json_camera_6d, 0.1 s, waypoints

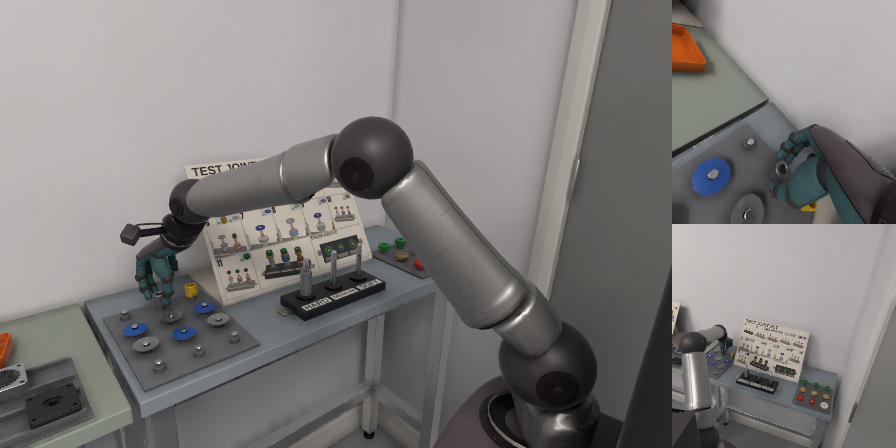R -346 139 837, -3 95 32, -81 -20 55, 30, tips 15 24 125, 24 69 125, 6 70 125, -10 40 66, -21 39 60. Base. Camera 428, 3 -95 -32
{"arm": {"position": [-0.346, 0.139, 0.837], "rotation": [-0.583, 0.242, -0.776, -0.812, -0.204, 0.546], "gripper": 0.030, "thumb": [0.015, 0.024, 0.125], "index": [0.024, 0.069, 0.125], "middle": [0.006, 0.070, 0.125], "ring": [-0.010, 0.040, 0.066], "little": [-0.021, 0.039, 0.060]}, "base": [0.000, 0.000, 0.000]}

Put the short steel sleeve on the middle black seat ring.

{"arm": {"position": [-0.347, 0.139, 0.837], "rotation": [-0.591, 0.245, -0.768, -0.806, -0.210, 0.553], "gripper": 0.016, "thumb": [0.016, 0.035, 0.123], "index": [0.023, 0.063, 0.125], "middle": [0.006, 0.064, 0.125], "ring": [-0.010, 0.040, 0.064], "little": [-0.021, 0.040, 0.059]}, "base": [0.000, 0.000, 0.000]}
